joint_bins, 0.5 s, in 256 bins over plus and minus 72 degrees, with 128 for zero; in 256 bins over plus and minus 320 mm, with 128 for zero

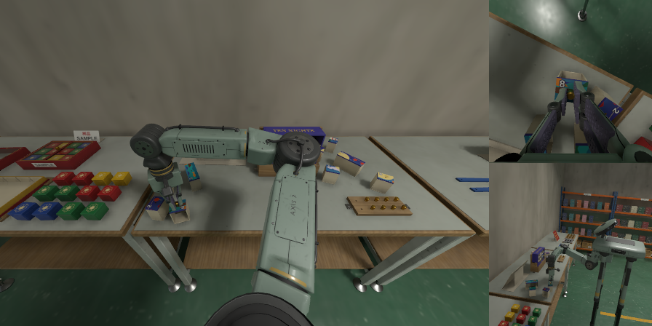R joints 12 103 -83 112 105 -92 64, 544 320 96, 0 0 -100, -60 80 0, 11. Torso joints 617. Base. Head 11 39. Camera 241 17 558, 76 15 -63, 20 -98 0

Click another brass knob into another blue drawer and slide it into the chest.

142 129 139 124 132 117 92 0 128 128 128 128 128 128
